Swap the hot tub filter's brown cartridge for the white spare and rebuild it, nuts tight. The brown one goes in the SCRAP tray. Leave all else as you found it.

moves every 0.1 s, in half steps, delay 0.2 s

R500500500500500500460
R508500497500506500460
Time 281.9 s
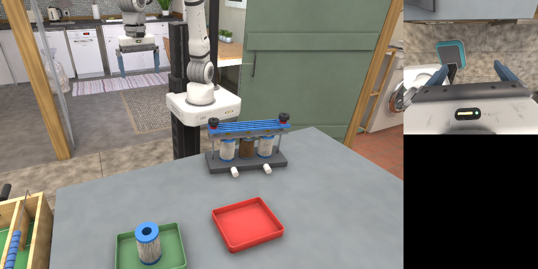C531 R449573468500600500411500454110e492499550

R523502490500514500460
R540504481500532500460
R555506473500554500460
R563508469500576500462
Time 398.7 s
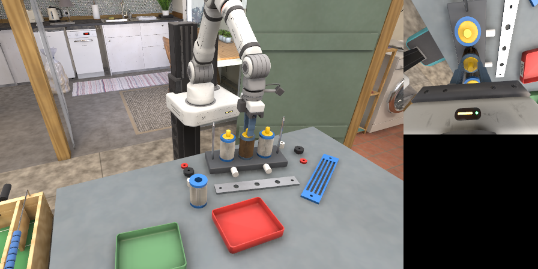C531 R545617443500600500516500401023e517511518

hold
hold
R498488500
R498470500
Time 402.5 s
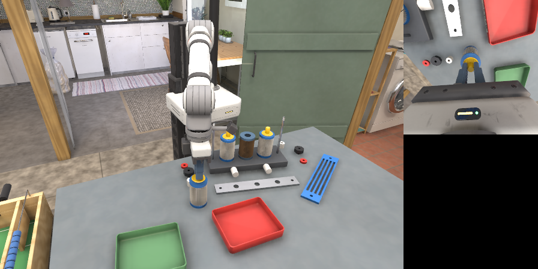C531 R501624391500600500516500401014e501542482

hold
R500504500
R500506500500500500520
hold
hold
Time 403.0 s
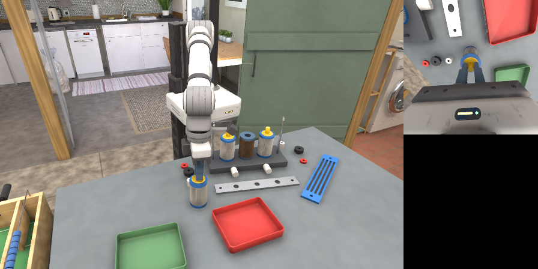C531 R501625391500600500516500401014e501543482

hold
hold
hold
R500498502
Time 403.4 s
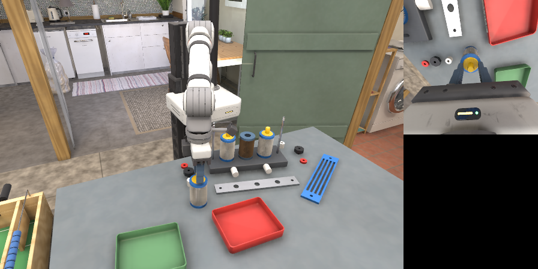C531 R501625391500600500516500401034e501543482

R500482502
R502462502
R511448513500504498500
R524446530500510496500
R544452552501520494500
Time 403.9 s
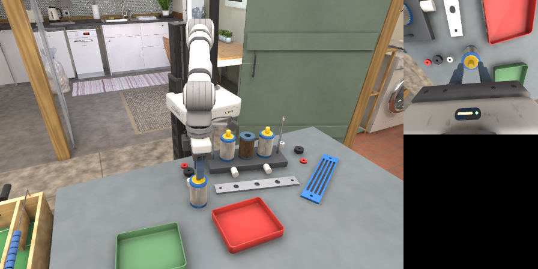C531 R502618392500600500515500401034e501540484

R560460569501528490538
R567468580501536488500
R571474582499540486500
R571478582499544486500
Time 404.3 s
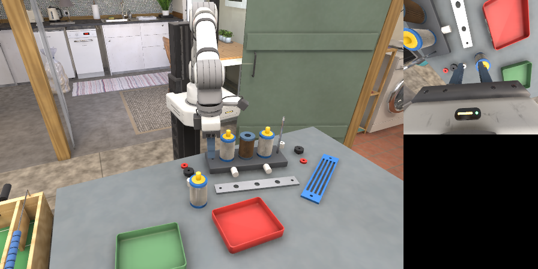C531 R514609406507600499495500400034e505525496

R571480582497544486500
R571482580495542486500
R571484580495540486500
R569488580497536488500
